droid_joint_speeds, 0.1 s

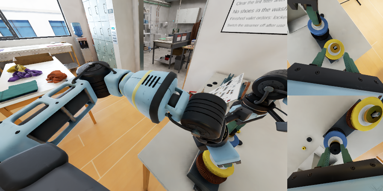R joints 125 38 -92 92 -85 92 -165, 549 -201 988, 2 -1 -100, -63 77 -2, 31. L joints 124 11 -90 112 -105 61 41, 413 -128 1005, 23 -51 -83, -91 -42 0, 54. Torso joints 407. Base. Camera 193 35 1327, 73 32 -60, 40 -92 0

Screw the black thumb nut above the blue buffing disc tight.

[0.00, -0.01, 0.00, 0.01, 0.00, 0.00, 0.34, 0.82, 0.00, 0.00, 0.00, 0.00, 0.00, 0.00, 0.00, 0.51, 0.000, 0.000, 0.000, 0.00]
